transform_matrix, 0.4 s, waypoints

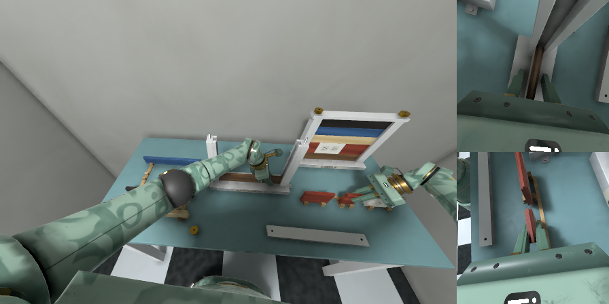R 471 -449 62, -4 64 -76, 100 5 -1, 13. L 524 -130 47, 2 -50 -87, -100 -5 0, 35. Base. Camera 141 9 624, 67 8 -74, 12 -99 0
right matrix: -0.033 0.999 -0.037 0.471 0.764 0.049 0.643 -0.449 0.644 -0.007 -0.765 0.062; gripper: 0.013
left matrix: 0.042 -0.999 0.021 0.524 -0.866 -0.047 -0.499 -0.130 0.499 0.003 -0.867 0.047; gripper: 0.035
base: 0.000 0.000 0.000

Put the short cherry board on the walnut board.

right matrix: -0.035 0.999 -0.036 0.469 0.765 0.050 0.642 -0.437 0.643 -0.005 -0.765 0.150; gripper: 0.000
left matrix: 0.044 -0.999 0.020 0.500 -0.859 -0.048 -0.510 -0.110 0.511 0.005 -0.860 0.112
